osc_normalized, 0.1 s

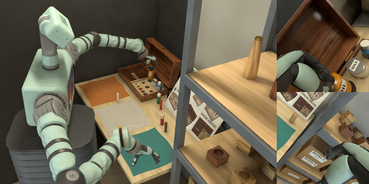R 400 -258 202, 0 0 -100, 99 17 0, 81, tips 13 -10 103, 18 89 104, 3 90 105. L 513 604 129, 0 0 -100, -98 -19 0, 13, tips 13 -23 105, 18 -51 105, 3 -48 105. Base. Camera 313 -1149 1218, 5 81 -59, 100 -6 0

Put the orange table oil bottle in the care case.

[0.000, 0.000, 0.000, 0.000, 0.000, 0.000, -1.00, 0.000, 0.000, 0.000, 0.000, 0.000, 0.000, 0.000, 0.000, 0.000, 0.000, 0.001, -0.011, -0.014, 0.012, 0.000, 1.00, 0.000, 0.000, 0.000, 0.000, 0.000, 0.000, 0.000, 0.000, 0.000, 0.000, 0.000, 0.000]
